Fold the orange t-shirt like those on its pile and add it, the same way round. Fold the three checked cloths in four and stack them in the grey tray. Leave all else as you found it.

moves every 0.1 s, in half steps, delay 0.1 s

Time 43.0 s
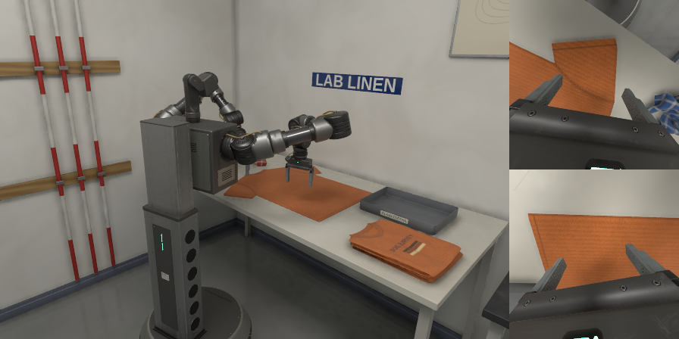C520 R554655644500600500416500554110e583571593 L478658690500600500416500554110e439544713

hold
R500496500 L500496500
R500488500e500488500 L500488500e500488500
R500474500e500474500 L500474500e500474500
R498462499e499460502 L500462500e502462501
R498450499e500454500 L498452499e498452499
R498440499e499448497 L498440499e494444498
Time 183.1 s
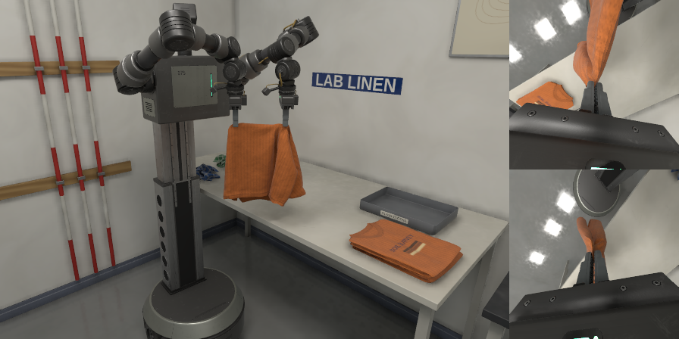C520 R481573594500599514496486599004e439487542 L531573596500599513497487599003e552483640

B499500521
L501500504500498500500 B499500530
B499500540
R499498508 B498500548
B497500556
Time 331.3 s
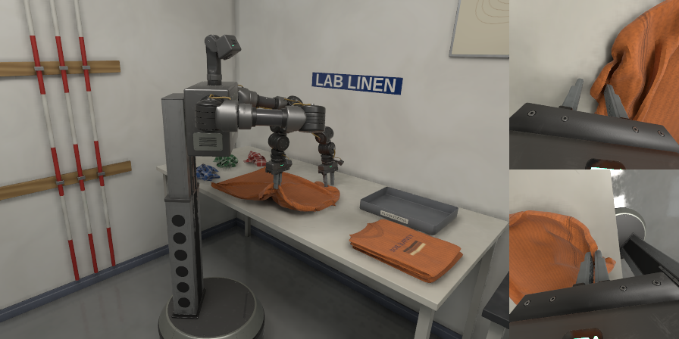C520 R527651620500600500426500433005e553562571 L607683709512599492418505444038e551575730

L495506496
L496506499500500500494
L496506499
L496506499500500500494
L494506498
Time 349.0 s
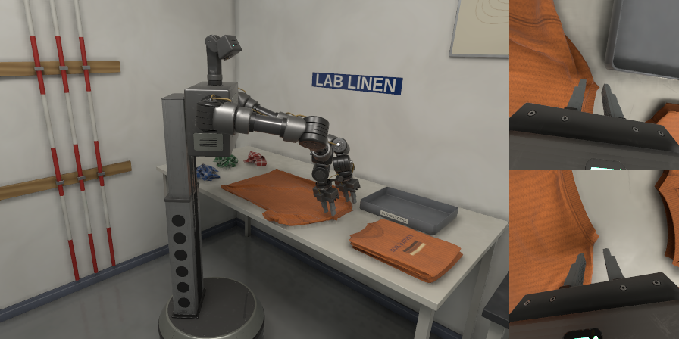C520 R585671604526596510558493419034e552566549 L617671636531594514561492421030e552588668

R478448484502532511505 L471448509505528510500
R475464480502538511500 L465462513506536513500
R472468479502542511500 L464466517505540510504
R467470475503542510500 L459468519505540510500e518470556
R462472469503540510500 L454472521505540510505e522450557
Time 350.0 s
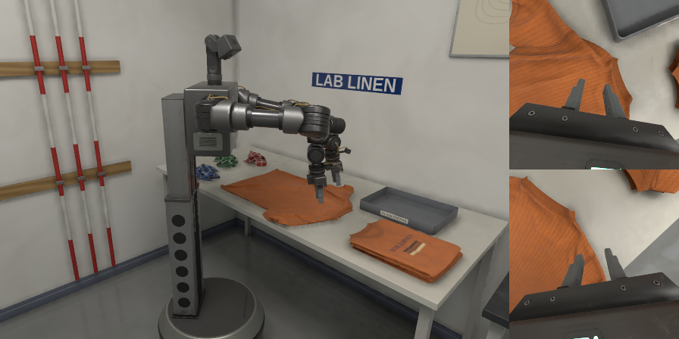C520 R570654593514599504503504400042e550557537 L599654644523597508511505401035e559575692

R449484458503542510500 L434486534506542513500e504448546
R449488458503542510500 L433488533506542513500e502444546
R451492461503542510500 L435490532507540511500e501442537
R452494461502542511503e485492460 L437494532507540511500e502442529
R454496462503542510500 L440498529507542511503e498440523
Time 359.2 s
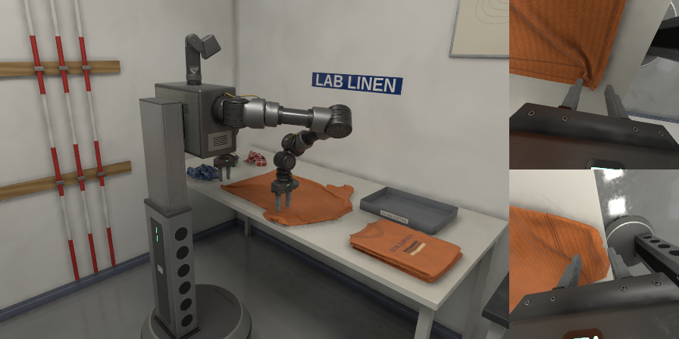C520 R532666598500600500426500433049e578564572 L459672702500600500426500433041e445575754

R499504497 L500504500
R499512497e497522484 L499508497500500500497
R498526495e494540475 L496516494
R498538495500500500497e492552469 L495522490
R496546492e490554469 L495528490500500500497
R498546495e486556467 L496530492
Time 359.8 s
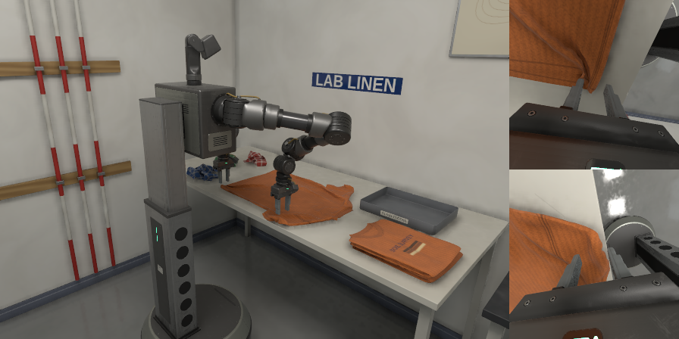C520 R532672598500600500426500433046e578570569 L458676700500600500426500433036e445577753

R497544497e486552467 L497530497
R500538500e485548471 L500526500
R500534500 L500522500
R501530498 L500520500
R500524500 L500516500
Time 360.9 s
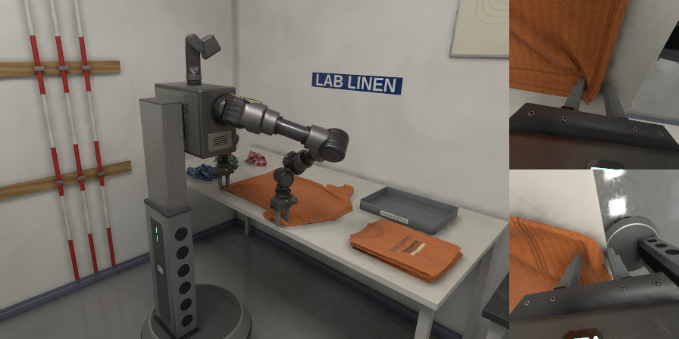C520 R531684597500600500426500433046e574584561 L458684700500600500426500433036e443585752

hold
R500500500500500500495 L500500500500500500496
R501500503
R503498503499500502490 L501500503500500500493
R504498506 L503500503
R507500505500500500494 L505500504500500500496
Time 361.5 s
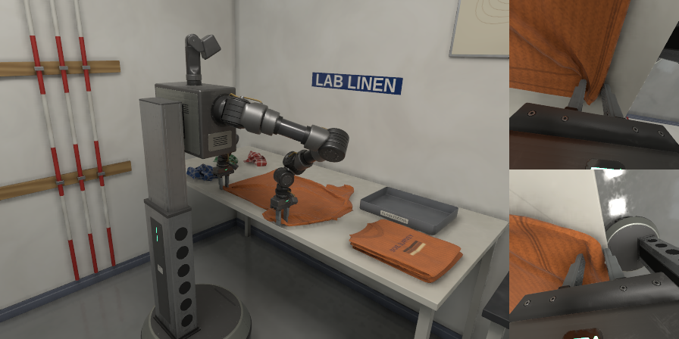C520 R532684598500600500426500433036e574584561 L458684700500600500426500433029e443585752

R504500506 L505500504
R505500504500500500495 L503500503500500500496
R504500506 L503500503
R505500504500500500495 L503500503500500500497
R504500506 L505500504
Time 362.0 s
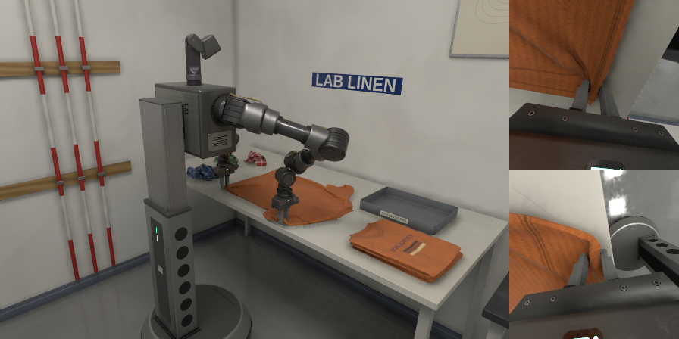C520 R533684599500600500426500433020e574583562 L459684701500600500426500433018e443585752

R507500505500500500494 L503500503500500500496
R507500505 L503500503
R507500505500500500493 L503500503500500500493
R504500506500500500493 L504500506500500500493
R506500507 L506500507500500500495
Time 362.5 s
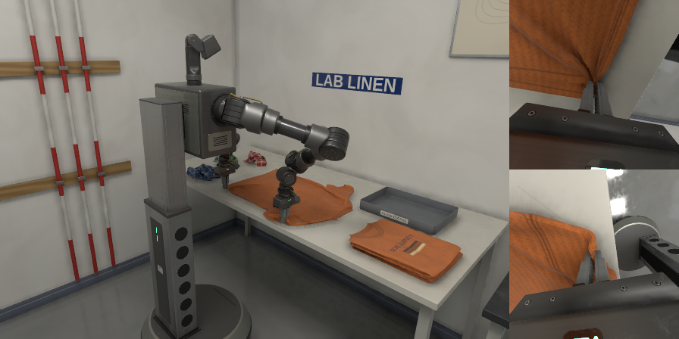C520 R534684600500600500426500433006e574583562 L460684702500600500426500433005e443584752

R504500506
hold
hold
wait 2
R500494500 L500498500
R502486501 L502494501
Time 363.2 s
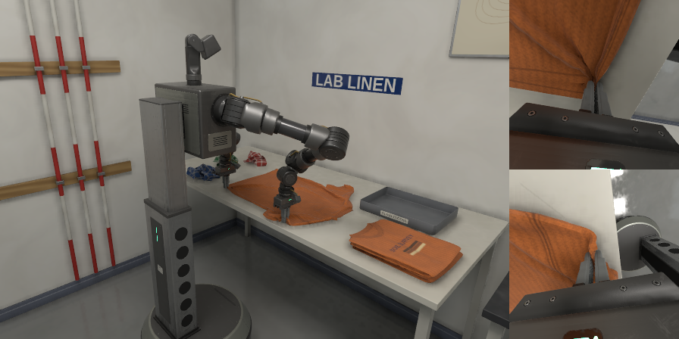C520 R535684600500600500426500433006e574583563 L461684702500600500426500433003e443584752

R504472501 L501486503
R503460503 L503478503
R506448507 L503472503
R509442510 L506470507
R515440516e512450515 L507470509
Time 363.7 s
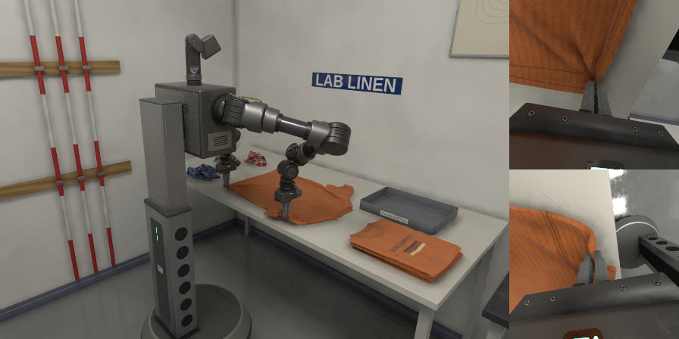C520 R536676601500600501426500433006e575578563 L461680703501600500426501433003e443581753

R520440520 L511470510
R525442526 L514470514
R530444528 L516472514
R533450531 L517474517499500502500
R535458532 L518478515
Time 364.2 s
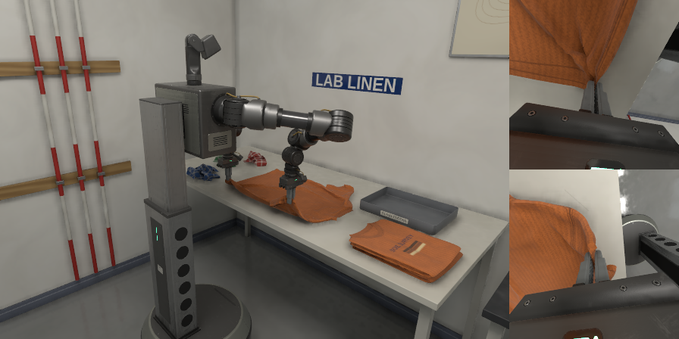C520 R542662607500600501426500433006e577567565 L465673706500600500426500433003e443574755

R537464533497500501500 L519480518496500505500
R538468535497500503500 L521482518493500506500
R541470540496500505500 L522484521493500508500
R542474541497500503500 L523486523493500506500
R542480541497500503500 L522490521493500506500
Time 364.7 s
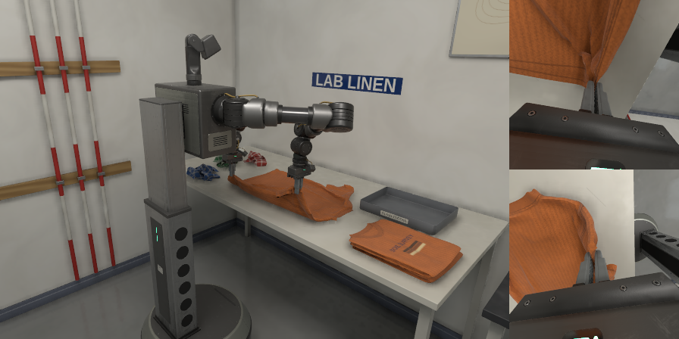C520 R551654615498600498426497433006e578559567 L469668710496600496426494433003e443569756

R538486535e502480524 L521492518494500504500
R529492526497500501500 L516494514497500503500
R519494518 L511496510499500502500
R508498507 L502498505499500502500
hold
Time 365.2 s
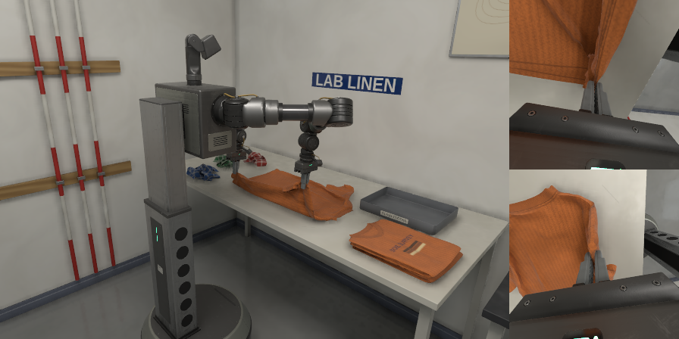C520 R558651621496600497426495433006e579555573 L473667714492599493426490434003e443567756

hold
L500500500
hold
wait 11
R505502504499500502500 L502500501499500502500
R509504510 L505502504497500503500
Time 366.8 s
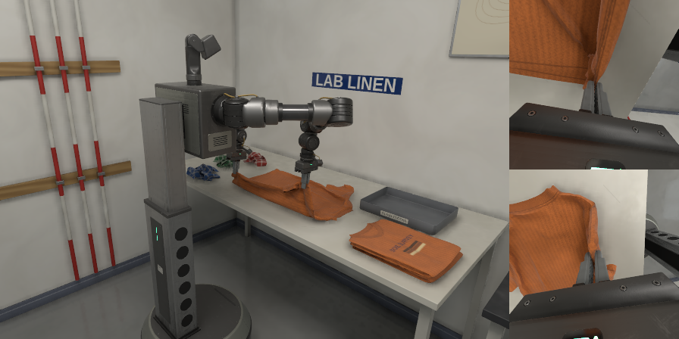C520 R558651621496600497426495433006e579556573 L473667714492599493426490434003e443567756

R519508518497500503500 L510506508493500506500
R525514524497500503500 L514508514490500509500
R533522533496500505500 L517510517489500513500
R538528537495500507500 L519512518489500513500
R540530536493500506500 L519514518486500514500
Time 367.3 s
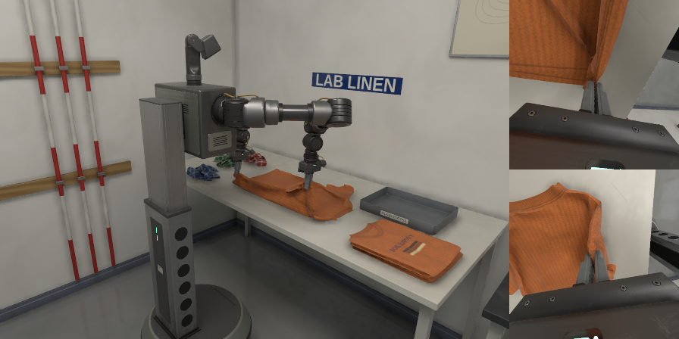C520 R563654626494600495426492433006e579557577 L476668716486598488427482435003e444568755

R539532533493500506500 L519516518486500514500
R535538532493500506500 L517518517486500516500
R533540531493500506500 L516520514486500514500
R530546528493500508500 L516520514486500514500
R528548527493500508500 L516522514488500515500
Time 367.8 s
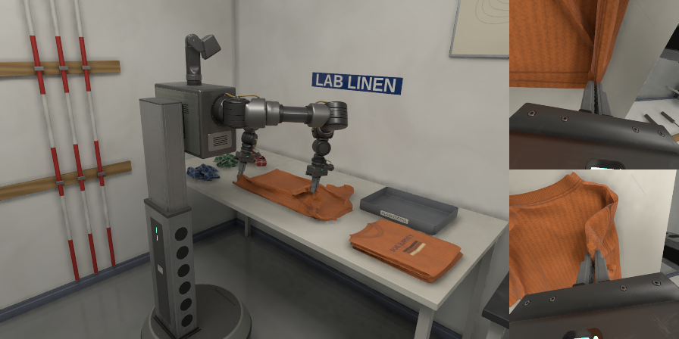C520 R573663634487599489427483434006e578564592 L481673720474594476430465438003e452572750

R525552524493500508500 L514524514487500517500
R523552523493500506500 L511526510488500515500
R519550518493500506500 L509524510489500513500
R514544514494500504500 L506520507490500509500
R508532507 L505514504493500506500
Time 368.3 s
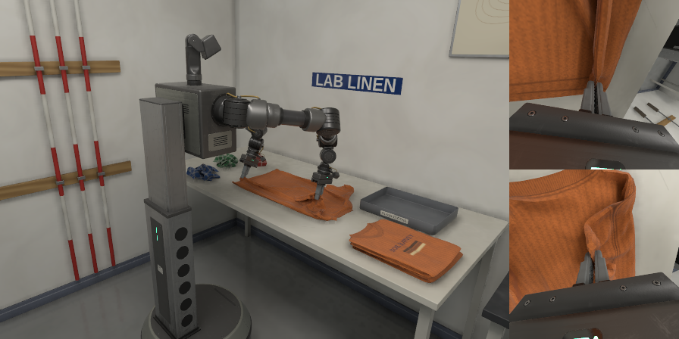C520 R578674639481597484428475435006e574571603 L483678723464588468435452442003e460577742

R505520504497500501500 L504508501496500505500
R502510501
L500502500
R500500500
hold
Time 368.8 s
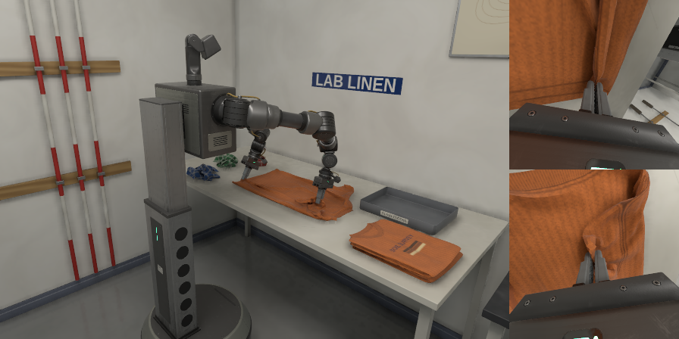C520 R579679640479596481429472435006e572575609 L484680723461585465437447443003e464580736

hold
hold
R500500500503500497500 L500498500501500498510
R502502501506500496510e508490490 L502498501503500497512
R505502504510500491500e511488476 L502498505507500492500
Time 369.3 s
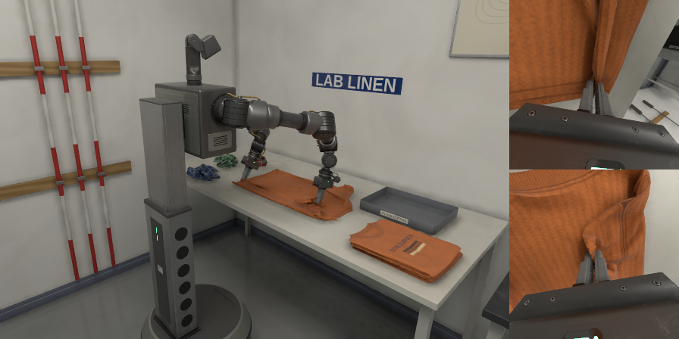C520 R579679640481597483428474435006e572575608 L484680723461585465436448443013e464580737

R506502507514500486520 L506498507510500489516
R511504510518500479500 L509498512512500485500
R514504514521500478512 L515498512514500484513
R517502517522500476500 L518498515518500481500
R521500518521502478503 L519498518518500481500
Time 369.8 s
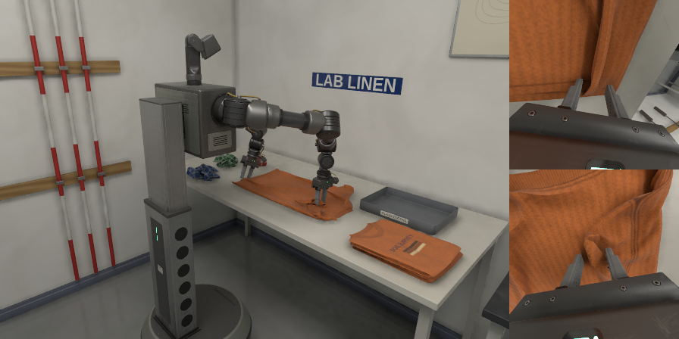C520 R582680643496600496426495433041e575573598 L487680726472593475431462438042e458576743

R525500526520500480500 L520498520518500481503
R531500533517500483503 L524500522516500480506
R535500538517500483500 L527502525518500481500
R537500539515500482500 L529502526517500483500
R531500537514500484500 L527500525517500483500
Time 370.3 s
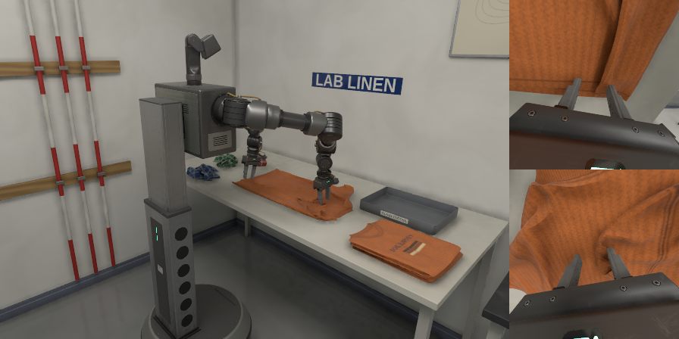C520 R589680650510599509426514434048e576574594 L492680730485598487427481435048e454574747

R526496533513500488500 L525496524515500482500
R518482528 L521484523512500485500
R510462525 L521468523510500489495
R503440527498500499500e503458516 L520448520510500491500
R499426525497500501497e503448520 L520434520510500491493
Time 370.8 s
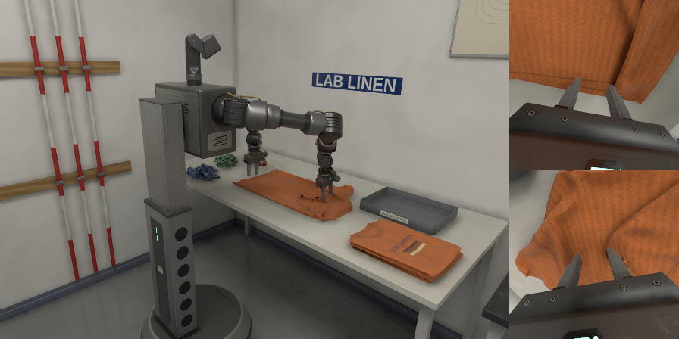C520 R594674657517597516428523435048e576571596 L499674736498600499425497433043e452569750

R496418522497500503497 L517428517508500490500
R495420519497500503497 L515432516507500492500
R495440513 L509448510504500495500
R497460509 L506466507503500497500
R497482503 L503484503
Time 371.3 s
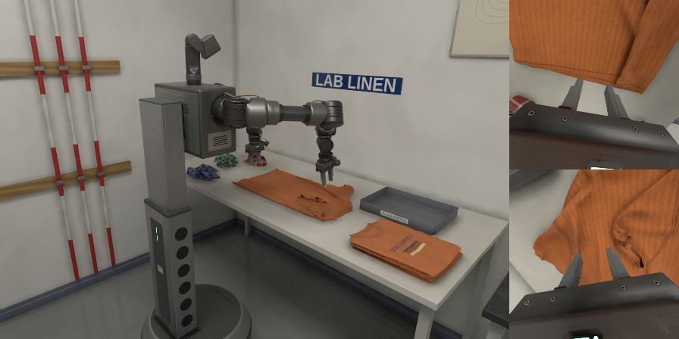C520 R593659661516598514427521435045e577562598 L502661739504600503426505433041e450560752

L502494501
hold
hold
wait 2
R499500497500504500500
R496500492499508502500
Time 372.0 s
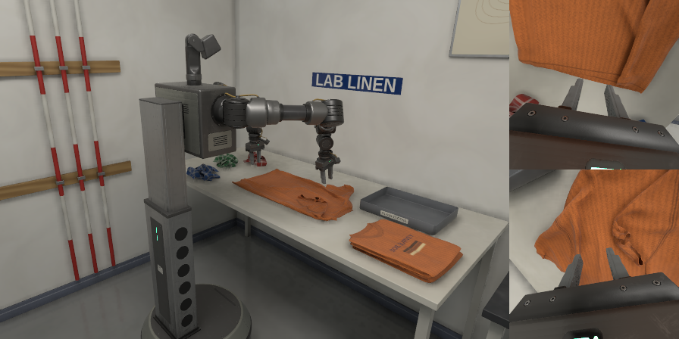C520 R593657661516598514427521435045e577561598 L502660740504600504425505434041e449559753

R490502481498516506500
R484504473499524508500
R480508467498534510500
R476512466497538509497
R472516466496540511500
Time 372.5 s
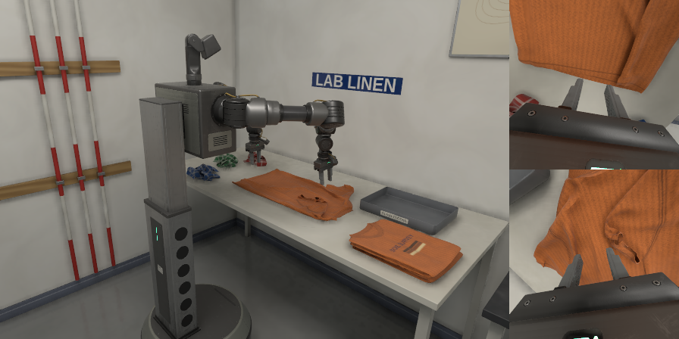C520 R590658657513599511418517446045e577562595 L502660740504600504425505434041e449559753

R469520467496540511500
R471522468496542511500e501514492
R471524468496542511500
R469526469496540511500
R468530471496538511500
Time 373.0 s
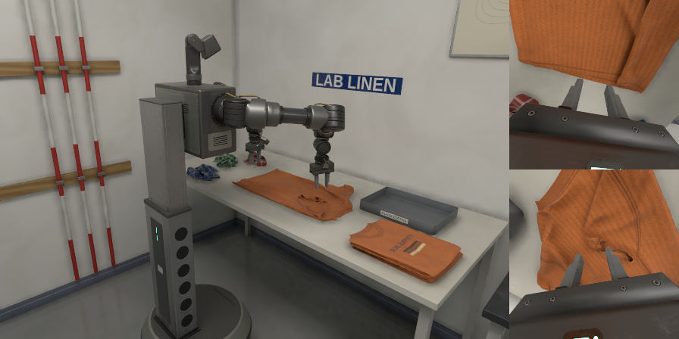C520 R583663650507600505403508477042e577565593 L502660740504600504425505434041e449559753

R465542472497532508497
R463556474498528506500
R461564477499524504500
R468562484497522503500
R480550497497516503500
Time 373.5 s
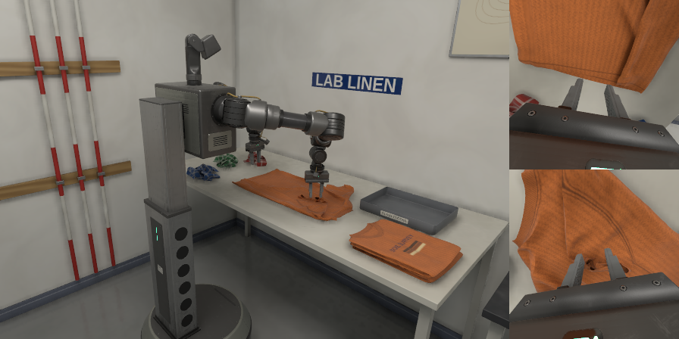C520 R574675643501600501400501504039e576576590 L502660740504600504425505434041e449559753

R494534511499510502500
R506520525
R512512532
R516506538501500496500e492500533
R515502540504500495500e493498536
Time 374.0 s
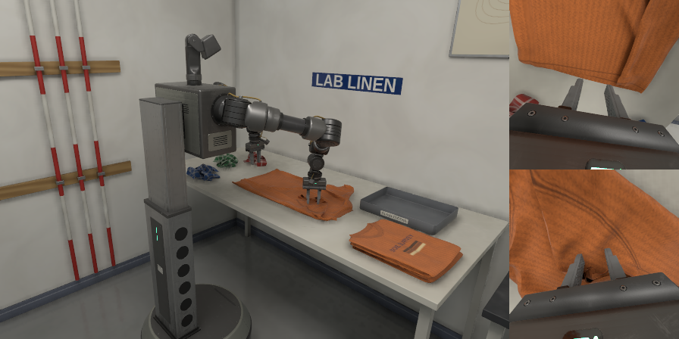C520 R574682647500600500401500511039e574580596 L502660740504600504425505434041e449559753

R518500545504500495500
R517500547506500496500
R517498551507500494500
R517498551505500493500
R517498553505498493500
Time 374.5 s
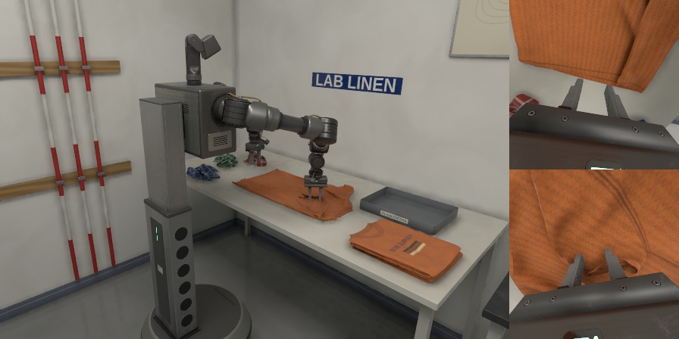C520 R578682656504600504401503511039e573580603 L502660740504600504425505434041e449559753

R518500549504500495500
R520500545506500496500
R521500542506500496500
R523498536505498493500
R524494532505494491500
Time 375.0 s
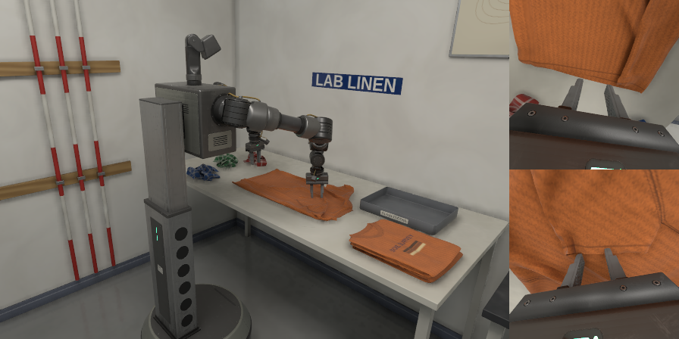C520 R583682668508599507401507511039e570581611 L502660740504600504425505434041e449559753

R524470528504482489500
R523444523504470489503
R520426520502462488500e515440493
R517430513502462490500e515438495
R512440507500460489500e513448494
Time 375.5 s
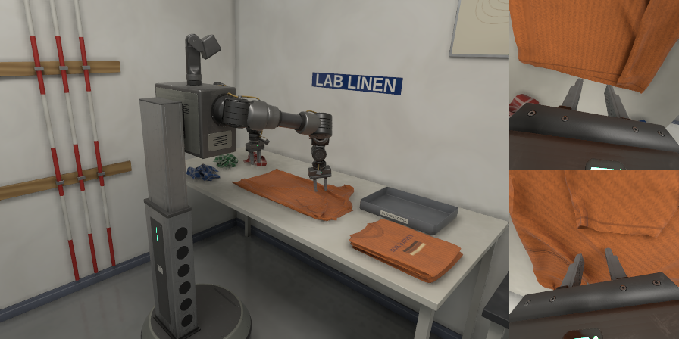C520 R589672675515598513402516491042e571572613 L502660740504600504425505434041e449559753

R515448501497460490500
R514456497495458492500
R515460493495458492500
R517464489495458492503
R517470487495460492500
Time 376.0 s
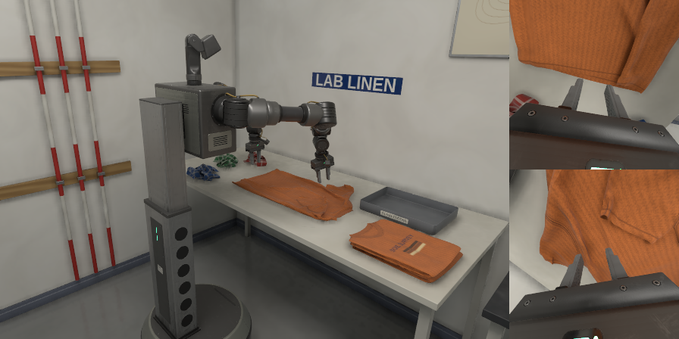C520 R592661675517597515410522462042e573564611 L502660740504600504425505434041e449559753

R518476485494464493500
R516484487494468493500
R512492490498476495500
R507496492499484497500
R504498495
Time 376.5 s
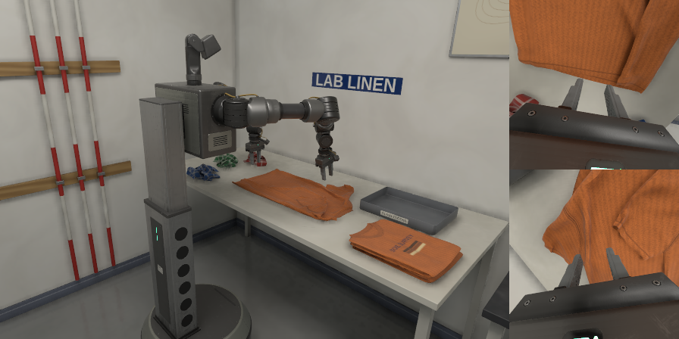C520 R595656672518597516426524437045e574559607 L502660740504600504425505434041e449559753

hold
hold
hold
B503500500
B513500500
B527500500
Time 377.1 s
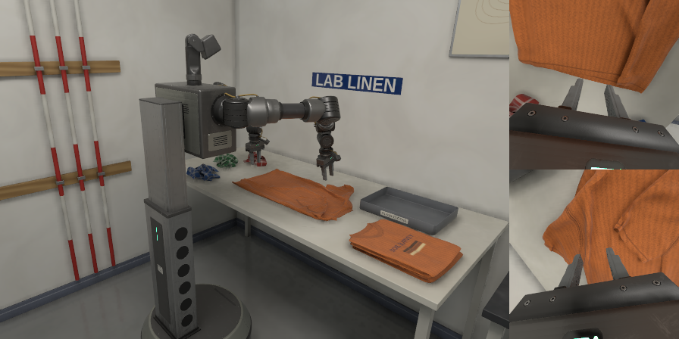C520 R596656671518597517428524435045e575559607 L502660740504600504425505434041e450559753

B541500500
B551500500
B558500499
B560500499
B558500499
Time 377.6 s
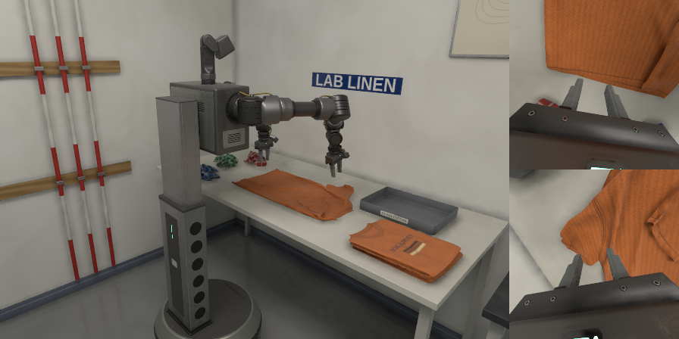C520 R614657687518597516428524435045e594559625 L520660756504600504425505434041e470559771

B551500500
B541500500
B528500500
B514500500
hold
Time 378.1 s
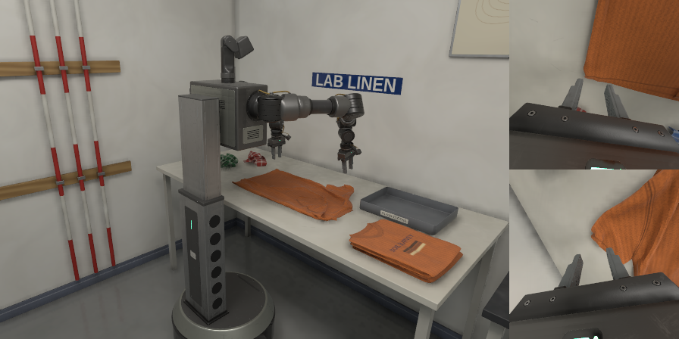C520 R630657701517597516427524435045e607559636 L536660770503600503425505434041e483559783

R494492493501500498500
R495494496
hold
hold
hold
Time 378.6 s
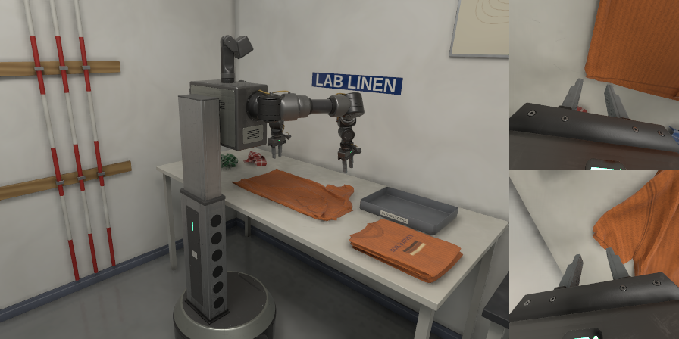C520 R629656701518597517428525435045e608559637 L536660770504600504425506434041e483559783

hold
hold
R500506500499500502500 L500504500
R506518502497500503500 L503514503499500502497
R511538504493500508500 L504530508497500501497
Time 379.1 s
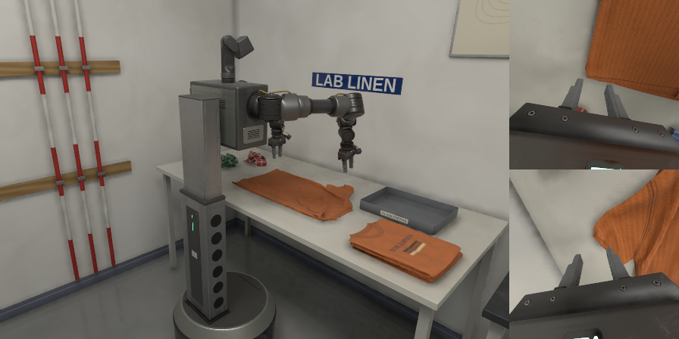C520 R630656701518597516428524435045e608559637 L536660770504600504425506434041e483559783

R516552504490500511500 L505542510497500501500
R516564502486500514500 L504550512497500503500
R515566501484500515497 L506554513497500503500
R511564500483500517500 L505552510497500503500
R506558500483500517500 L504550506497498503500
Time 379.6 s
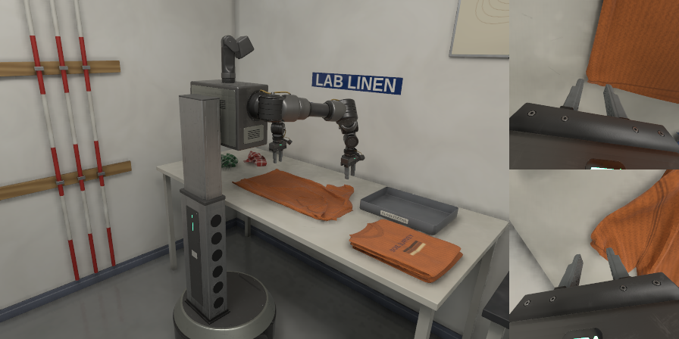C520 R633668702508599508426511434042e603569649 L537669772502600502425502434038e486566781

R504548501 L501544503
R501540503 L500540500
R503534499 L498534499
R501532498500500500500 L499530497
R501526498 L501524498
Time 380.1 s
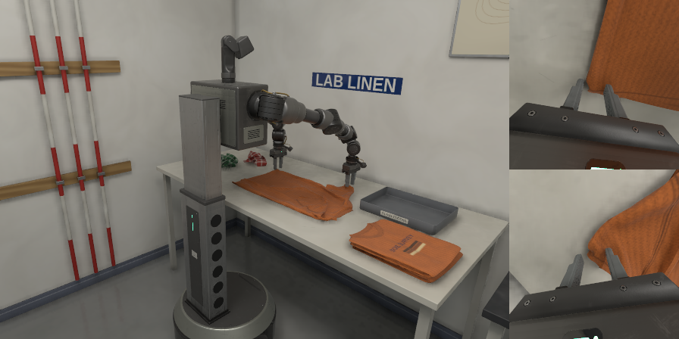C520 R634680702500600500426500433042e590583663 L538680773500600500426500433038e488574778

R502520501 L502520501
R502512501 L500514500
R500506500 L500508500
hold
hold
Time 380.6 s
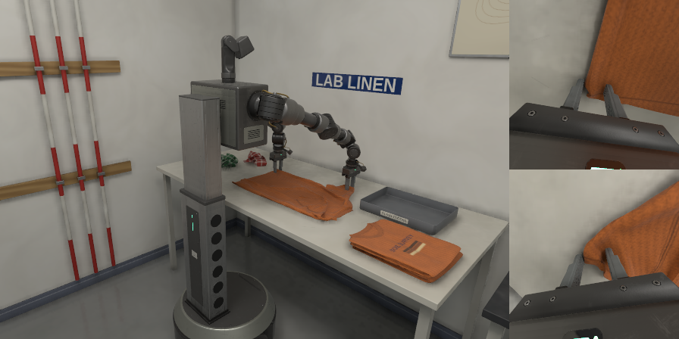C520 R634684702500600500426500433042e586588666 L538684773500600500426500433038e489577776

hold
hold
hold
R499500497500500500495 L498500499500500500494
R497500497500500500490 L497498497500500500489
R495500496 L495498496
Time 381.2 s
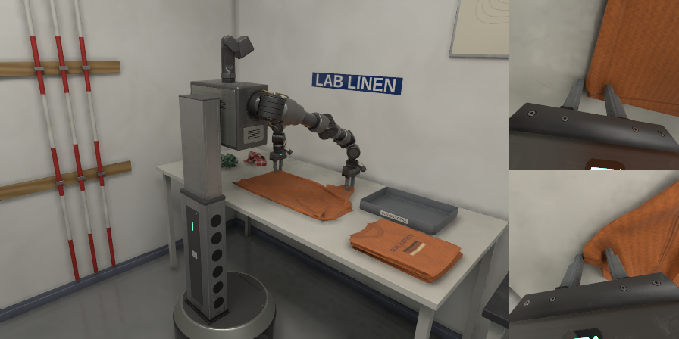C520 R633684701500600500426500433033e587588665 L537684773500600500426500433031e489577777

R495498496500500500492 L495498496500500500491
R494498493 L495500496
R496500494500500500494 L495500496500500500496
R495500496 L495500496
R496500494500500500495 L495500496500500500496
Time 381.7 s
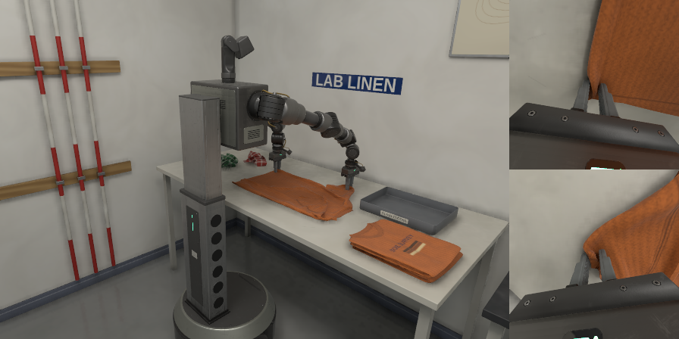C520 R632684700500600500426500433019e590586663 L536684772500600500426500433018e488577777

R493498495 L495500496
R493500495500500500493 L496500494500500500493
R492500493500500500493 L494500493500500500493
R493500491500500500495 L494500493500500500495
L495500496
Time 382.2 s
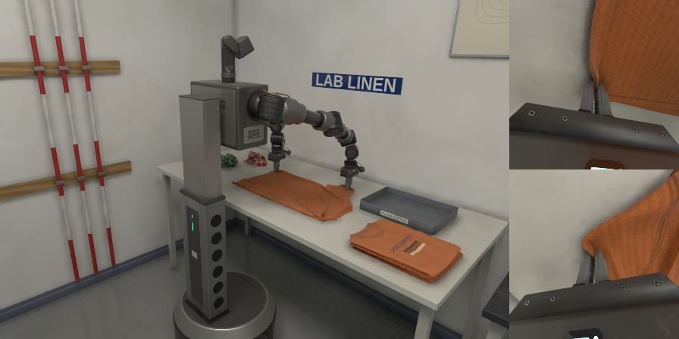C520 R631684699500600500426500433004e593583659 L535684771500600500426500433003e487577778

hold
hold
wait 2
R498494499501500498500 L500496500
R498486499501500496500 L498492499
R497468497504500495500 L498484499
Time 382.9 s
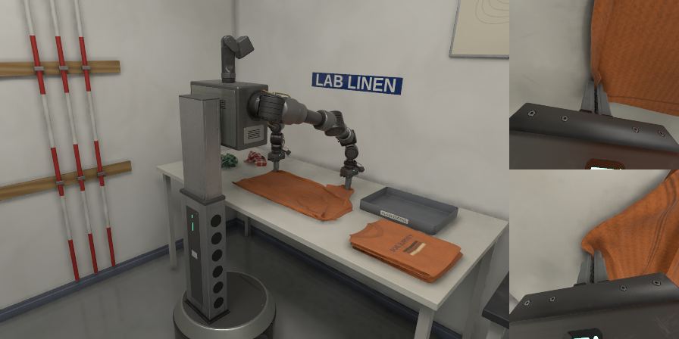C520 R630684699500600500426500433004e594583658 L535684771500600500426500433003e487577778

R494454493507500494500 L497478497
R491442490509500493500 L496474494
R486436486509500493500 L494472493
R483432483 L492474493
R477432481 L492474493
